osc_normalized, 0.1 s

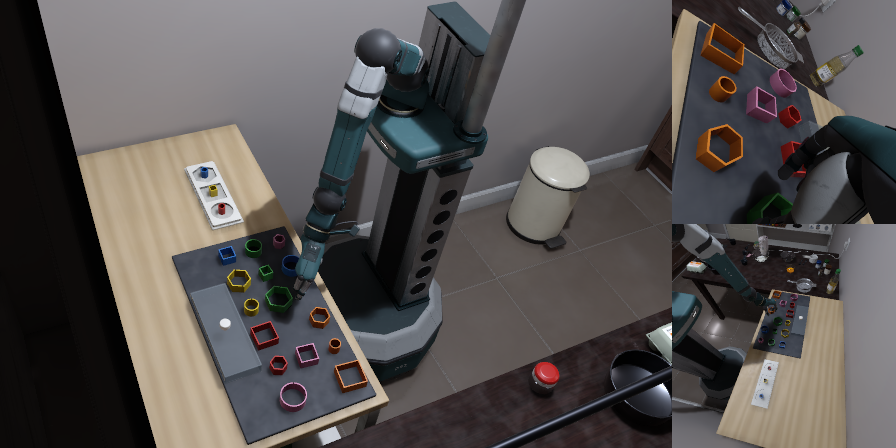R 483 339 884, 11 -10 -99, 65 76 0, 27, tips 15 18 125, 16 77 125, 6 43 74. Base. Camera 1026 1269 2287, -37 -57 -73, -89 43 12

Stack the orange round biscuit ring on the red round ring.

[-0.028, 0.165, 0.002, 0.006, 0.005, 0.047, 0.42, 0.000, 0.000, 0.000, 0.000, 0.000, 0.000, 0.000, 0.000, 0.000, 0.000, 0.000, 0.000]
